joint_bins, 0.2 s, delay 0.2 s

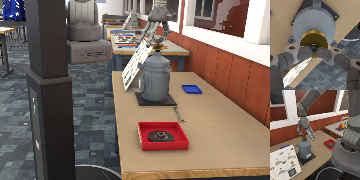R joints -63 22 -71 123 9 62 136, 477 5 317, 0 0 -100, -100 -8 0, 6, tips 0 -17 158, 30 95 176, 0 12 160, -30 108 171. Torso joints 763. Base. Camera -400 -1036 488, 55 78 -31, 82 -57 4

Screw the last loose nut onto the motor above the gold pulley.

137 119 141 128 118 123 90 20 128 127 128 128 128 128 128 129 128 128 128 128 128 128 128 128
